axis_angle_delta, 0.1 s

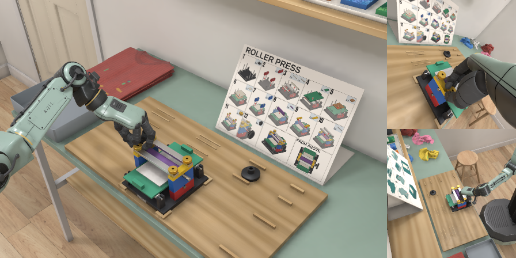R 529 158 149, 8 -6 -99, 71 -70 10, 11, tips 19 42 148, 29 63 146, 12 81 153, -13 52 67. Base. Camera 174 -765 965, 40 67 -62, 84 -54 -4

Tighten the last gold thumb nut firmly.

position: -0.5 -0.8 -0.1; rotation: -0.37 0.65 -0.67 1.5; gripper: 1.2; thumb: 0.0 0.0 0.0; index: 0.0 0.0 0.0; middle: -0.1 0.1 0.0; ring: 0.0 -0.1 0.0
base: 0.0 0.0 0.0
